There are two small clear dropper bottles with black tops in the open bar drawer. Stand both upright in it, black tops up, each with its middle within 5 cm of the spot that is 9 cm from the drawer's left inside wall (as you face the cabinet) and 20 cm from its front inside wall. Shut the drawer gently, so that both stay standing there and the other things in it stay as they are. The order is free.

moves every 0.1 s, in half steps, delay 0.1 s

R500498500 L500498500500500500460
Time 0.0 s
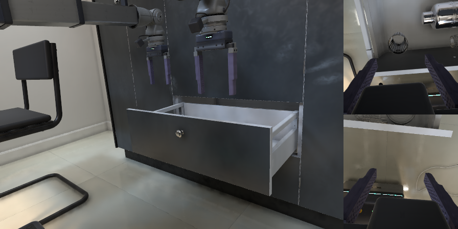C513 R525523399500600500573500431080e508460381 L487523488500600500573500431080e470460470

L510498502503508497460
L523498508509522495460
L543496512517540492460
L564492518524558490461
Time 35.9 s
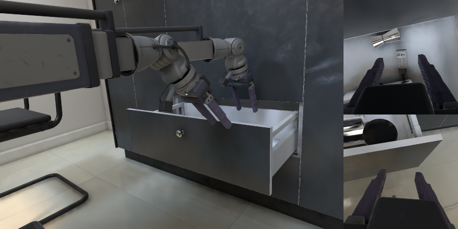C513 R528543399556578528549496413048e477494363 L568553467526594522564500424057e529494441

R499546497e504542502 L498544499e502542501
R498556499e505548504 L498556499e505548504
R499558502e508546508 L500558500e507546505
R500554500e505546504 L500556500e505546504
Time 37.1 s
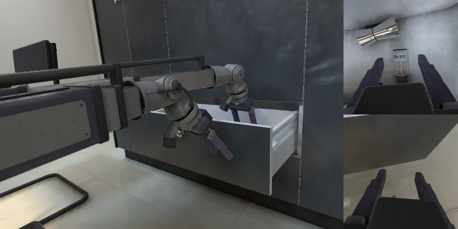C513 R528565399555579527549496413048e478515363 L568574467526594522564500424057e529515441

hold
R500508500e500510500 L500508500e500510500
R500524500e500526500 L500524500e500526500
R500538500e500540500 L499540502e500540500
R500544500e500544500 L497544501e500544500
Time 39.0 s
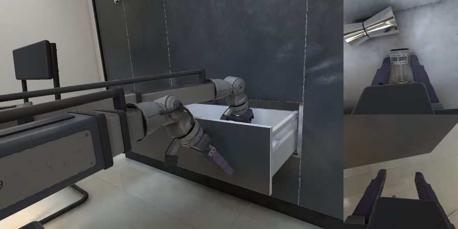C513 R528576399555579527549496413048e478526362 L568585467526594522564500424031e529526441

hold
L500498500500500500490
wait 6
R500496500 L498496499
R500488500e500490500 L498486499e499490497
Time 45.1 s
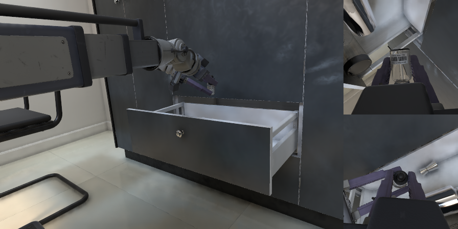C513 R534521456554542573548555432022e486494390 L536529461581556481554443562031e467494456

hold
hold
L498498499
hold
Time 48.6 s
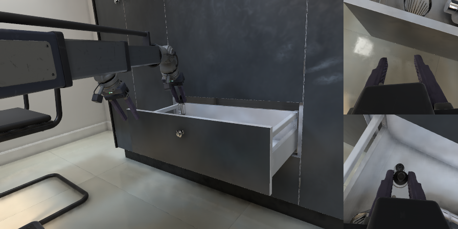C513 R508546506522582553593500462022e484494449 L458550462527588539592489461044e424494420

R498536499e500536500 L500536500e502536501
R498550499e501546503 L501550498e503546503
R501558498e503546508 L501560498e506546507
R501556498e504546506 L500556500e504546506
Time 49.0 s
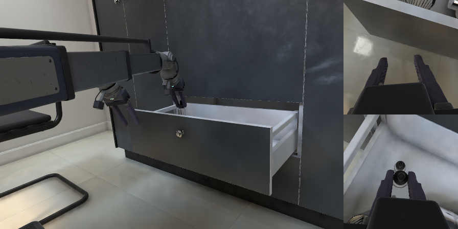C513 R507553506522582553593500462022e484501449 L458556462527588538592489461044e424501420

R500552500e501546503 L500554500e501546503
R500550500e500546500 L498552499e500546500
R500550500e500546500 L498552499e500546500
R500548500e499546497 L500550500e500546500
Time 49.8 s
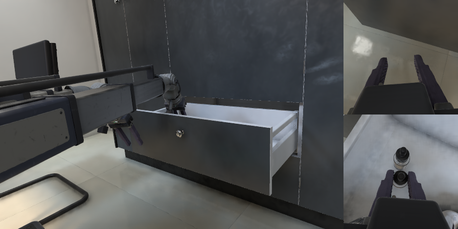C513 R508572506522582553593500462022e484520449 L458576462527588539592489461044e424520420

hold
L500498500
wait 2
R499500497 L500500500
L500502500
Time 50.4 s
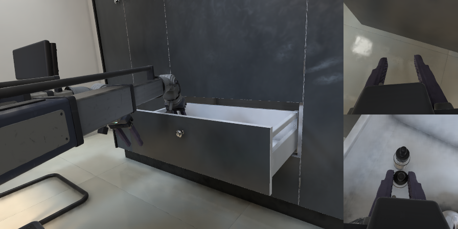C513 R508572506522582553593500462022e484520449 L458575462527588539592489461044e424520420

R500500500
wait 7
R500498500500500500521
hold
hold
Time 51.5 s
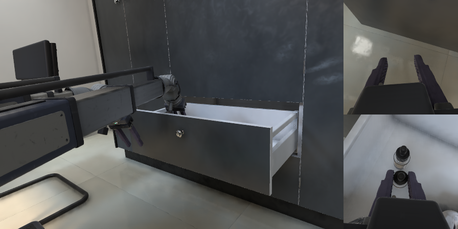C513 R508572505522582553593500462022e484520449 L458576462527588539592489461044e424520420

hold
hold
hold
hold
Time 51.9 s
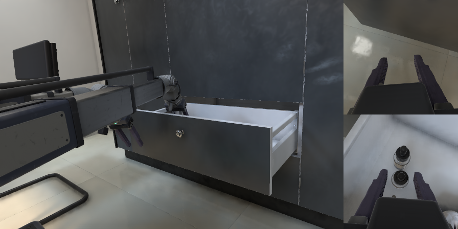C513 R508572506522582553593500462043e484521449 L458576462527588539592489461044e424521420

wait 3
R500494500 L498494499
R500482500e500484500 L498482499e500484500
R500466500e500468500 L500466500e500468500
R501456498e500460500 L500456500e502460501
R501462498e500464500 L501462498e502464501
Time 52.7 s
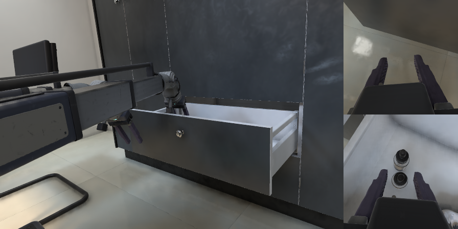C513 R508568506522582553593500462043e484517449 L458572462527588539592489461044e424517420

R500476500e500480500 L501478498e500480500
R500492500 L500492500
hold
hold
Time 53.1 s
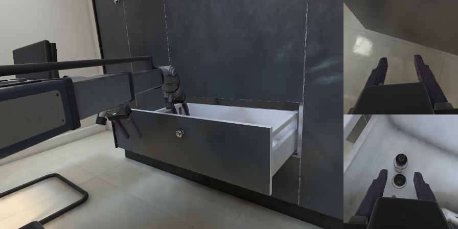C513 R508564506522582553593500462043e484512449 L458568462527588539592489461044e424512420

hold
R520486498506502492500 L515496480502506501500
R545470495512504481500 L532496459504512502500
R575448488522504468500 L557494437507520503500
R590428482529504458500 L576492423509526504500
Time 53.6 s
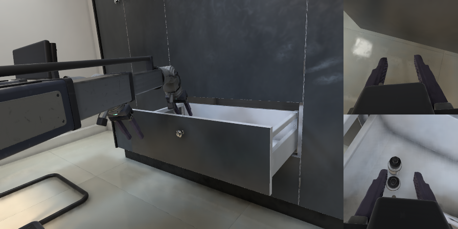C513 R512562505528578556592495461043e485512447 L461568458528588539590490457044e426512417

R597416465530504454500 L592490417512530503500
R589414449528502455500 L600488423513528501500
R582424424522502459500 L588488440513522499500
R569438414514502467500 L551492467507512499500
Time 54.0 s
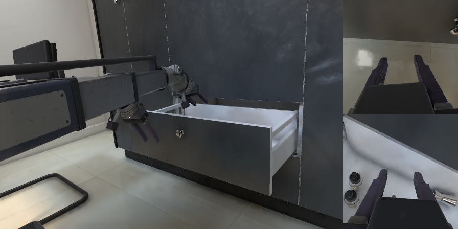C513 R531547498549554568587476456043e489512433 L479566442533585540580496440044e437512404

R541462439507502479500
R515482476
hold
hold
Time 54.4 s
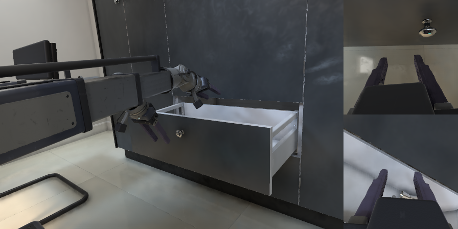C513 R540539486557541571582465454043e492513420 L485565438536584541577498436044e441513400

R500498500500502500500 L522494490502506501500
L528494486504508502500
R500498500500502500500
R500498500
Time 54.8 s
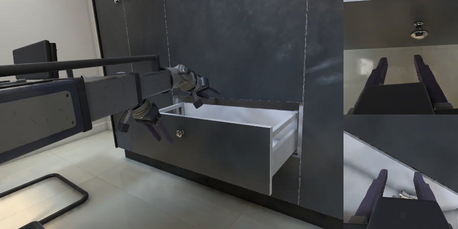C513 R540539486558541570581465453043e492512421 L489565437537584541575499434044e444512399

L500498500
hold
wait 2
L501498498
R500496500502498501500
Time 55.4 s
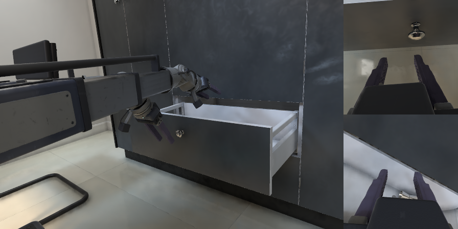C513 R540539486558541570581465453043e492512421 L489565436537584541575500433044e444512399

hold
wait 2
R498498499
L500496500501500498476
hold
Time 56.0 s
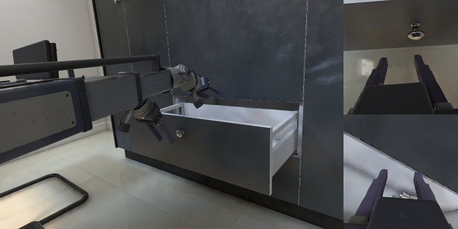C513 R540538486558541571582466453043e492512420 L489565436537583541575499433044e444512399

L500498500
hold
R500498500
hold
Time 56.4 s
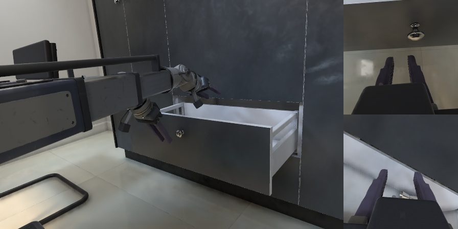C513 R540538486558541571582466453043e492512420 L489565436537583541575499433020e444512399

hold
hold
L501498503
hold
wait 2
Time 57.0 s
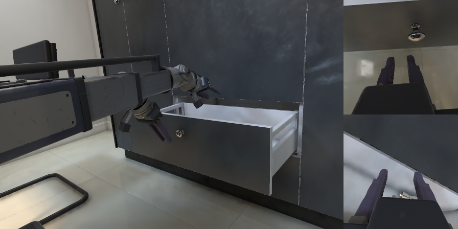C513 R540538487558541571582466453043e492512420 L489565437537583541575499433020e444512399

L502498501
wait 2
L499498502
L501498503
hold
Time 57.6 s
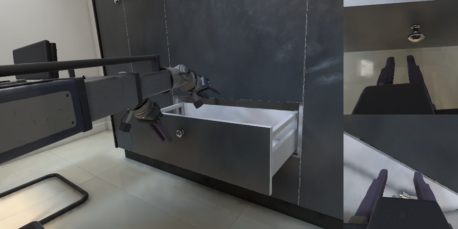C513 R540538487558541571582466453043e492512420 L490565437537583541575499433020e444512399

hold
L500498500
L502498501
hold
hold
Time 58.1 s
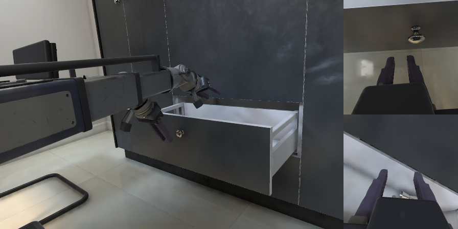C513 R540538487558541571582466453043e492512420 L490565437538583541575499433020e445512400

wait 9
L499498502500498500524
hold
hold
hold
hold
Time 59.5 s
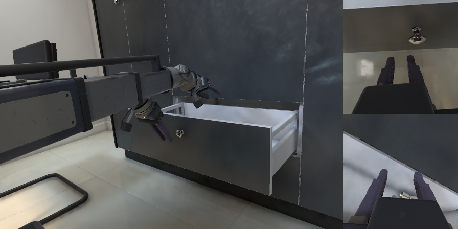C513 R540538487558541571582466453043e492512420 L490565438537583541575499434024e445512400

hold
hold
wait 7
L499498497500500500536
L496498494
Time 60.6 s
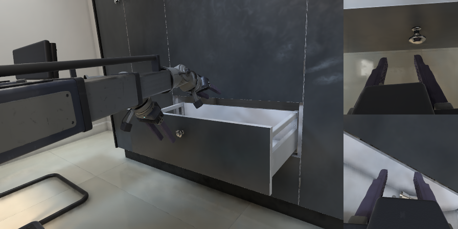C513 R540538487558541571582466453043e492512420 L490565438537583541575499434044e445512400

L493498491
L491498490
L491498492
L491498492
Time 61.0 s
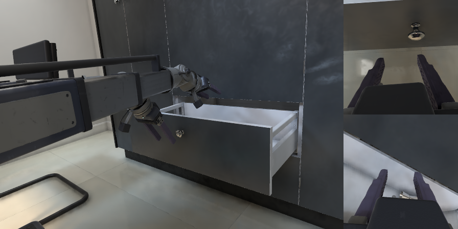C513 R540538487558541571582466453043e492512420 L489565436537583541575499434059e444512398

L492498492
L492498492
L489498489
L485498485
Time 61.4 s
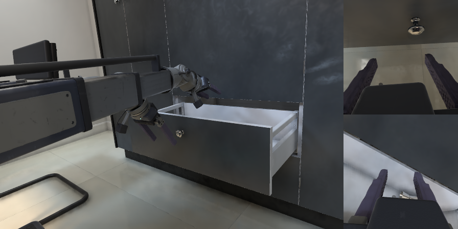C513 R540538487558541571582466453043e492512420 L487565435537583541575499434080e442512397

L484498482
L484498482
L484500482
L484500482
